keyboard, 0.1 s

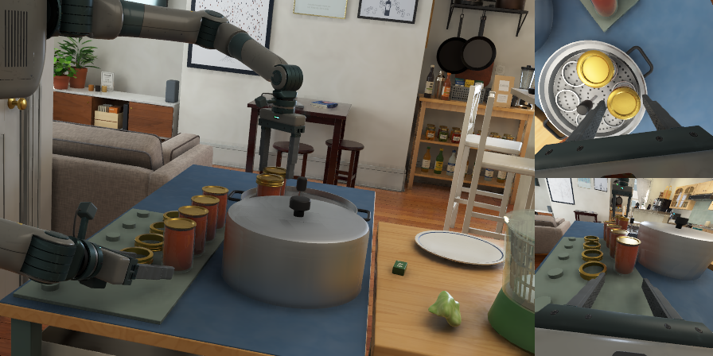R -182 494 1122, 48 35 81, 86 0 -51, 86. L 68 413 1674, 0 100 -1, -76 0 65, 86. Base. Camera 535, 3 25 97, 99 -10 0

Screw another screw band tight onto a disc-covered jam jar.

L> a8 r13 s12 q2
